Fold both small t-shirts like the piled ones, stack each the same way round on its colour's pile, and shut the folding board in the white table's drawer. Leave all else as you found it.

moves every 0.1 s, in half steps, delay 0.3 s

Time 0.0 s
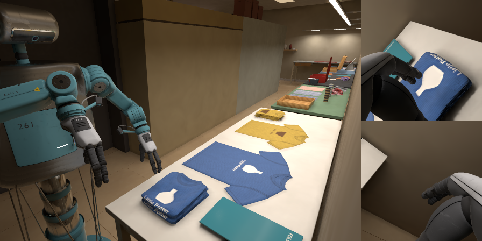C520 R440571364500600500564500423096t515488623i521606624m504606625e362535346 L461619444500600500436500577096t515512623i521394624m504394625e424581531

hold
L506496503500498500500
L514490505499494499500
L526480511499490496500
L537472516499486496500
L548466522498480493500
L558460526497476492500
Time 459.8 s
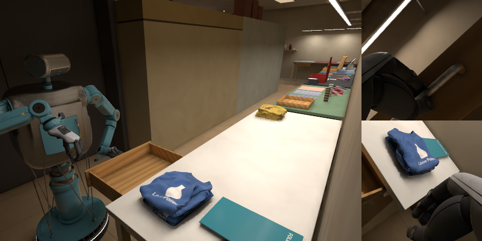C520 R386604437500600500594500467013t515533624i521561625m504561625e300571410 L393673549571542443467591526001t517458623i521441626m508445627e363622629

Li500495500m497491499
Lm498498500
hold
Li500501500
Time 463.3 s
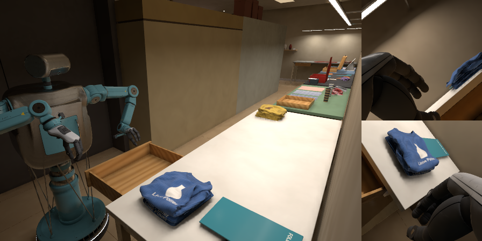C520 R386603437500600500594500467013t515533624i521561625m504561625e300571410 L429638543548562438461578549034t515478624i521428625m504428625e404575632

L538460437529504522500e523438467
L536458437529504522500e529430453
L526456439530502523500
L517450442530502523500
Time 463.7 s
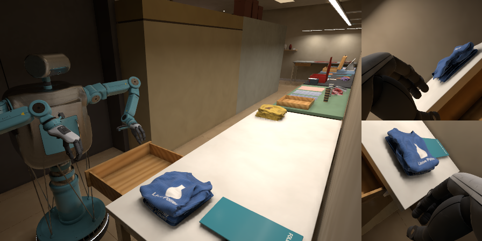C520 R386603437500600500594500467013t515533624i521561625m504561625e300571410 L436630531537578450454562563034t515478624i521428625m504428625e410561625

L505446449529500522500
L496442455527498521500
L491444461526498519500e459382399
L492450465526500517500e452408415
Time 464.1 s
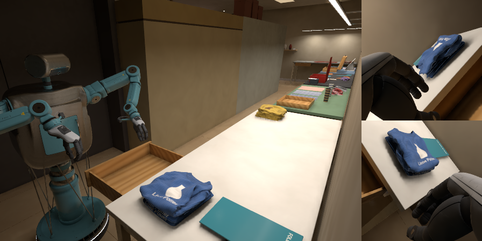C520 R386603437500600500594500467013t515533624i521561625m504561625e300571410 L439621519522593469447538576034t515478624i521428625m504428625e414536606

L495458470523498514500e458438440
L495466476516498512500e475470471
L495472482512500511500e491490492
L495476485510500510500e500498500
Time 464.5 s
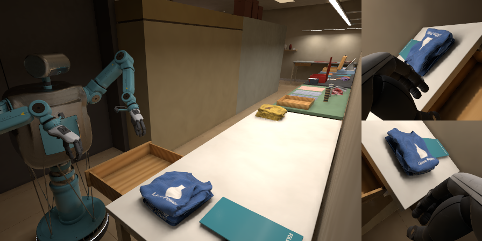C520 R386604437500600500594500467013t515533624i521561625m504561625e300571410 L437610512510599487443516580034t515478624i521428625m504428625e405516587

L497478483511500508500e503502497
L495480485511500508500e504502496
L496488490507500507500e501502496
L497494497
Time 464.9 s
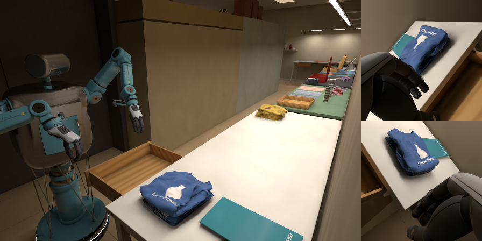C520 R386603437500600500594500467013t515533624i521561625m504561625e300571410 L436604509503600496442505581034t515478624i521428625m504428625e404514586

hold
hold
hold
B501496501
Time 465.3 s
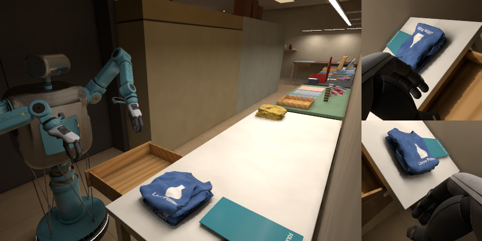C520 R386603437500600500594500467013t515533624i521561625m504561625e300571410 L435603507500600499442501581034t515478624i521428625m504428625e404514585

B502488505
B504477511
L497500497 B505466516
B507457521
B508449524
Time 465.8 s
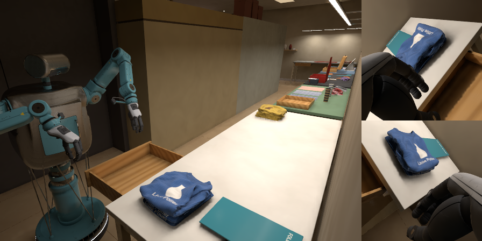C520 R386603434500600500595500469013t515533624i521561625m504561625e300571406 L434603505500600499440501580034t515478624i521428625m504428625e401514583

B509443527
B510439529
B511437530
B511437531
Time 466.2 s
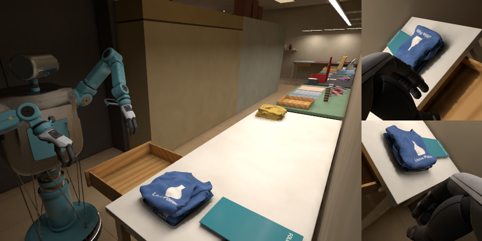C520 R383603424500600500597500474013t515533624i521561625m504561625e299571387 L426603497500600499436501576034t515478624i521428625m504428625e387514571

B511439530
B510442528
B509447526
B508454523
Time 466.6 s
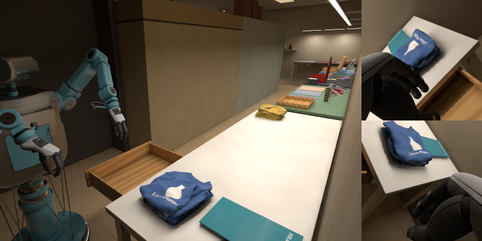C520 R380603407500600500599500484013t515533624i521561625m504561625e300571362 L416603484500600499429501570034t515478624i521428625m504428625e370514554

B506462518
B504472513
B503482509
B501492504
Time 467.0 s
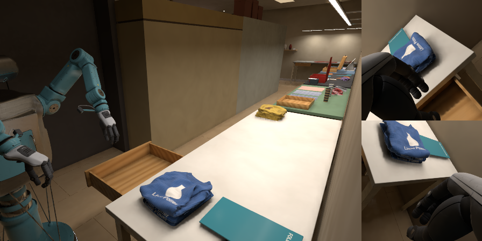C520 R379603393500600500600500491013t515533624i521561625m504561625e303571344 L409603473501600499423501564034t515478624i521428625m504428625e359514540

B502497503
B505495506
B510489512
B514483518
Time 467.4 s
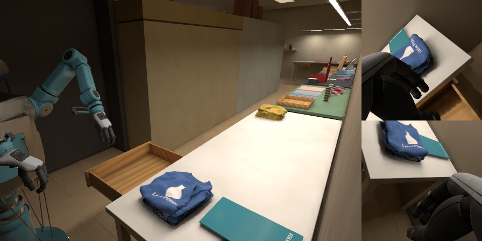C520 R379604389500600500600500494013t515533624i521561625m504561625e304571340 L407603470501600499422501562034t515478624i521428625m504428625e356514537

B518478523
B522474527
B526470532
B530466537
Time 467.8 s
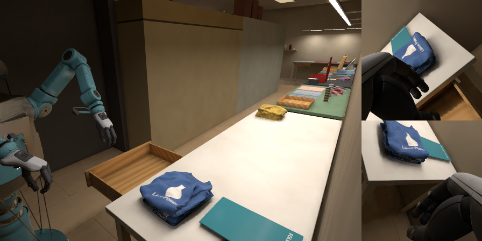C520 R384603387500600500600500498013t515533624i521561625m504561625e313571334 L409603469501600499419501559034t515478624i521428625m504428625e355514533

B533462540
B536459544
B539457547
B541455550
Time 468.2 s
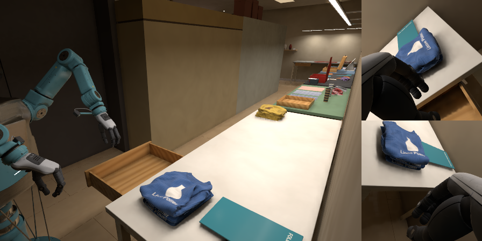C520 R398603383500600500600500509013t515533624i521561625m504561625e334571321 L414603467501600499414501550034t515478624i521428625m504428625e354514524

B543453552
B545451554
B547449556
B548448557
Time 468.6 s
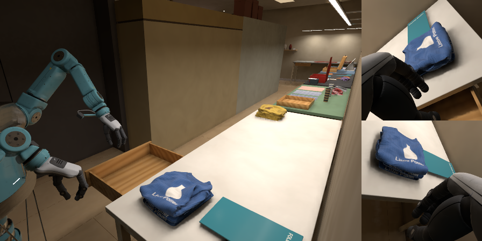C520 R419603378500600500597500523013t515533624i521561625m504561625e365571308 L422603464501600499407501537034t515478624i521428625m504428625e353514511

B548448558
B548448558
B547449557
B546449556
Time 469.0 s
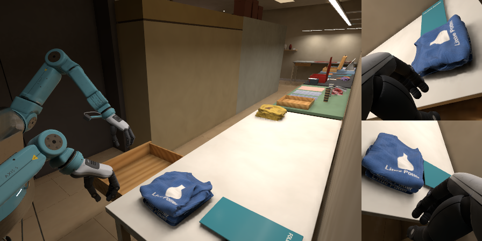C520 R443603377500600500592500540013t515533624i521561625m504561625e403571299 L431603462501600499402501520034t515478624i521428625m504428625e356514497

B545450554
B544452552
B542455550
B539457548
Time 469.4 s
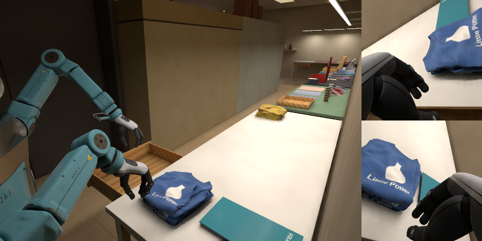C520 R467603381500600500583500556013t515533624i521561625m504561625e442571296 L441603463501600499400501502034t515478624i521428625m504428625e360514483

B536460545
B533463541
B530466536
B526470532
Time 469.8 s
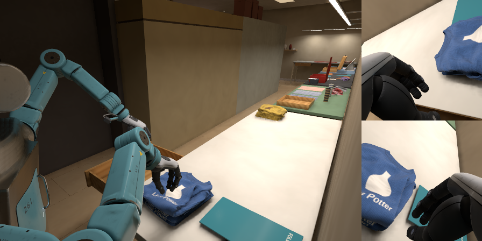C520 R488604388500600500574500568013t515533624i521561625m504561625e475571300 L449603464501600500401501487034t515478624i521428625m504428625e366514472

B522474528
B518478523
B515483518
B511488513
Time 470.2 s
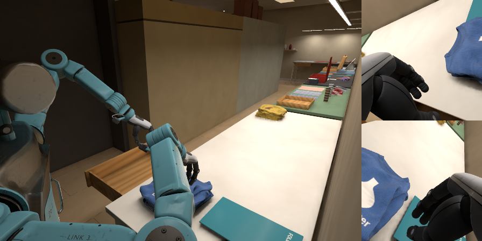C520 R502604394500600500566500575013t515533624i521561625m504561625e497571305 L455603466501600500403501476034t515478624i521428625m504428625e371514465

B506493508
hold
hold
hold
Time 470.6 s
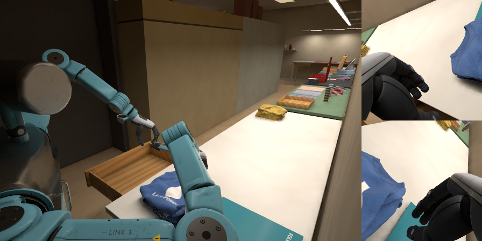C520 R508604398500600500562500579013t515533624i521561625m504561625e506571308 L457603467501600500404501471034t515478624i521428625m504428625e373514463

hold
R501502499i500501500m500501500
R508504491501502499500t500494500i500507500m500506500
R518510481503504497500t500488500i500512500m500512500
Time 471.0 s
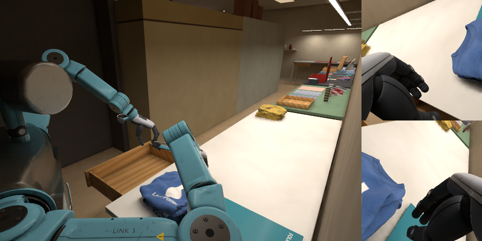C520 R508603398500600500562500579013t515533624i521561625m504561625e506571308 L457603467501600500404501471034t515478624i521428625m504428625e373514463

R532516470504504496500t500484500i500516500m500515500
R543522461507506496500t500484500i500515500m500515500
R553528451510508493500
R560534444508510491500
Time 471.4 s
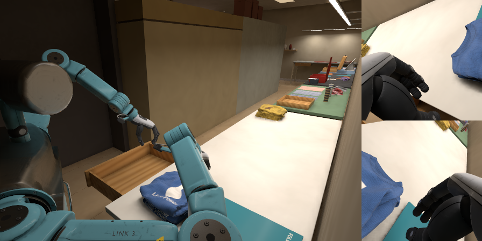C520 R510605396501600502563498578029t515525624i521569626m504569625e505573303 L457603467501600500404501471034t515478624i521428625m504428625e373514463

R566540449508510491500
R570544462507508493500
R573550476504506496500e491514478
R573554490501504499500
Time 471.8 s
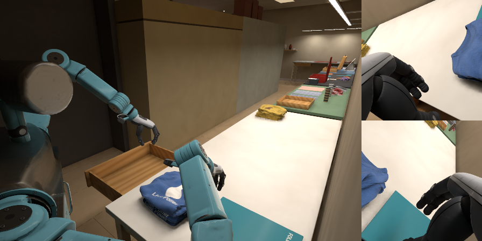C520 R523611385507599507567490573054t515512624i521581625m504581625e503578289 L457603467501600500404501471034t515478624i521428625m504428625e373514463

R566548497
R555542500
R541532501
R528522499500502500500
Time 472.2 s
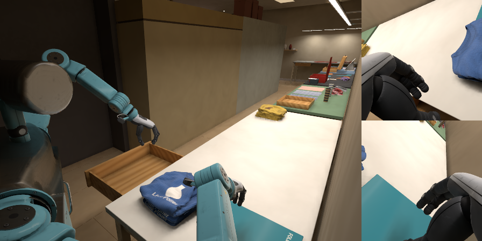C520 R538622381510599510570486570055t515512624i521581625m504582625e501581287 L457603467501600500404501471034t515478624i521428625m504428625e373514463

R514512500
hold
hold
hold
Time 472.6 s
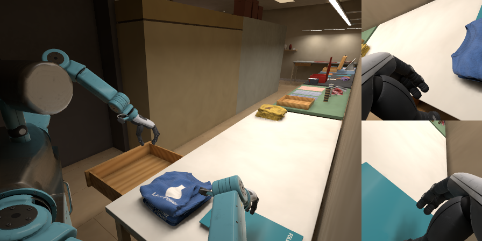C520 R546628381509599510570487570055t515512624i521581625m504582625e502583289 L457603467501600500404501471034t515478624i521428625m504428625e373514463

hold
hold
R500498500
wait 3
R506504506
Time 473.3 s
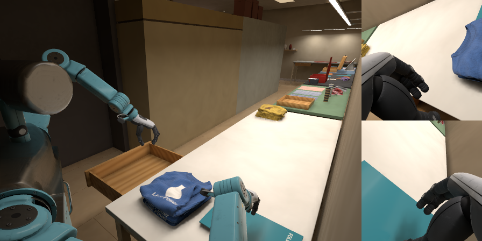C520 R546628381510599510570486570055t515512624i521581625m504582625e502583289 L457603467501600500404501471034t515478624i521428625m504428625e373514463

R512510511497498503500
R517516514496498504500
R523518519494498506500
R527524524493498507500
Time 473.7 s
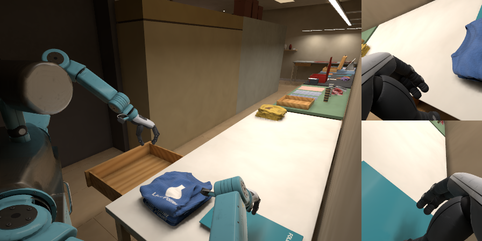C520 R547629382509599509570488570055t515512624i521581625m504582625e502584291 L457603467501600500404501471034t515478624i521428625m504428625e373514463

R532528528490498507500
R533532526490498507500
R530532523492496506500
R520532517496498504500
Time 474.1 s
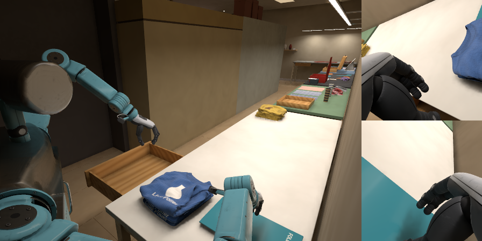C520 R553634386503600504570495572055t515512624i521581625m504582625e504585301 L457603467501600500404501471034t515478624i521428625m504428625e373514463

R512532511
R506528506
R503520503
R503512500
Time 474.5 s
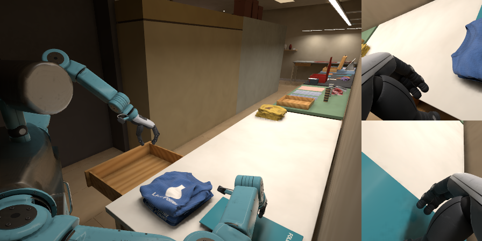C520 R557641390499600500569500573055t515512624i521581625m504582625e504587311 L457603467501600500404501471034t515478624i521428625m504428625e373514463

R503512500i500501500
Ri500502500m500501500
Rt501501500
R499512499i500503500
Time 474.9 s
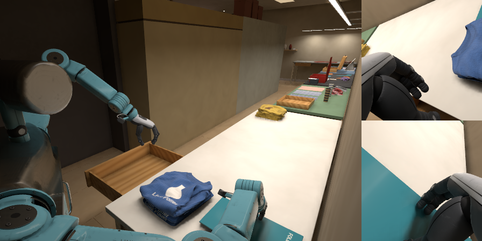C520 R558643391500600501569499573055t515511624i521580625m504581625e503588312 L457603467501600500404501471034t515478624i521428625m504428625e373514463

hold
Ri500504500m500502501
R499512496t501502500
R496512493e501496490
R491512489
R488512486t501501501i500499500
R484512482i500498500
